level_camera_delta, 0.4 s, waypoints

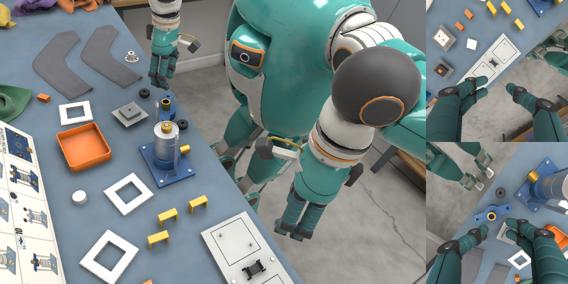R -63 481 628, 0 100 1, -32 1 -95, 29, tips 0 -24 146, 12 23 147, -12 22 147. L 165 387 216, 0 100 0, 32 0 95, 30, tips 0 24 145, 12 -24 147, -12 -24 147. Base. Camera 629, 9 75 66, 99 -12 0

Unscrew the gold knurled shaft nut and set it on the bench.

R509455415500555501501t500500500i500501500m500501500 L500500500500500500501t500501500i500500500m500500500 B500500500
